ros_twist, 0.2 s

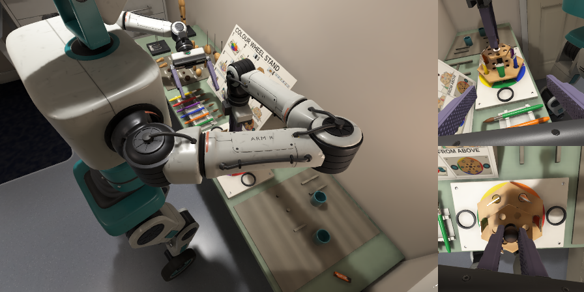R 360 -132 144, 0 0 -100, -38 -92 0, 25. L 384 97 165, -25 -85 -47, -96 29 0, 128. Base. Camera -13 -482 787, 38 44 -82, 77 -63 2

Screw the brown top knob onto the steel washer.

right_twist: {linear: {x: 0.000, y: -0.002, z: -0.001}, angular: {x: 0.04, y: -0.02, z: -1.98}}
right_gripper: {position: 0.014}
left_twist: {linear: {x: 0.000, y: 0.000, z: 0.000}, angular: {x: 0.00, y: 0.00, z: 0.00}}
left_gripper: {position: 0.128}
cmd_vel: {linear: {x: 0.000, y: 0.000}, angular: {z: 0.00}}
